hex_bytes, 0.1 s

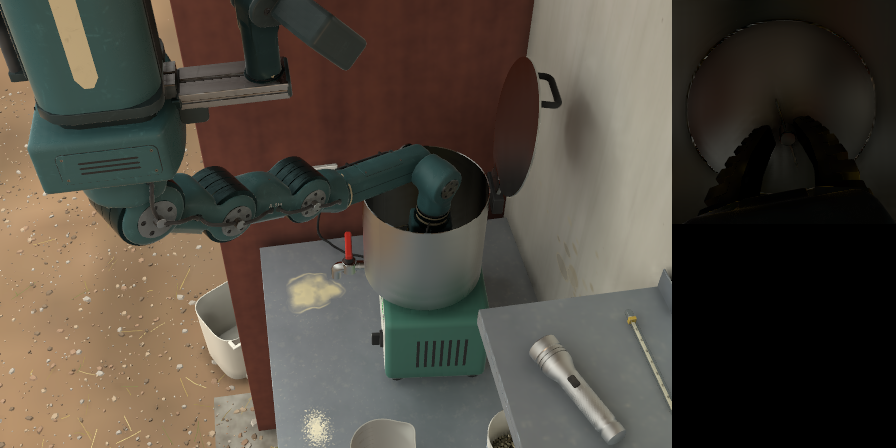R 125 1331 1162, -8 100 0, -100 -8 -1, 27. Base. Camera 1553, -3 72 69, 100 4 0

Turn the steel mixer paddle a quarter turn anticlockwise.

800800800800800800FFF800800800
